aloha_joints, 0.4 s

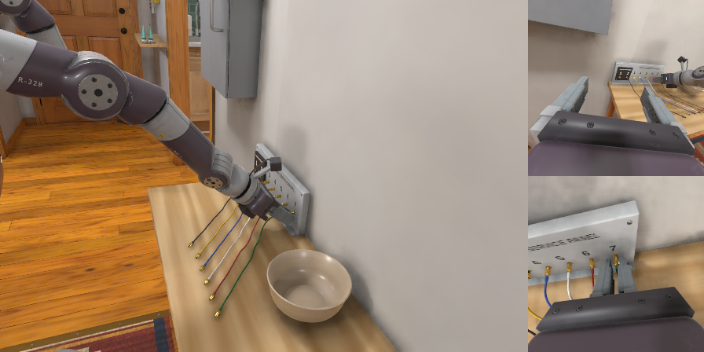R joints -2 45 52 42 42 -11 145, 702 -198 38, 76 -11 -64, -14 -99 0, 13. L joints 21 -1 76 86 -53 -67 -162, 520 193 185, 88 -44 -18, -44 -90 4, 94. Torso joints 697. Base. Camera 281 -774 499, 47 76 -45, 87 -49 7
[0.374, -0.026, 1.334, 1.493, -0.918, -1.173, -2.832, 1.00, -0.032, 0.786, 0.905, 0.729, 0.732, -0.199, 2.537, 0.14, 0.697, 0.000, 0.000, 0.000]

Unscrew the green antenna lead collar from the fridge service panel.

[0.373, -0.025, 1.333, 1.492, -0.917, -1.172, -2.831, 1.00, -0.014, 0.753, 0.922, 0.728, 0.720, -0.177, 2.534, 0.13, 0.697, 0.000, 0.000, 0.000]
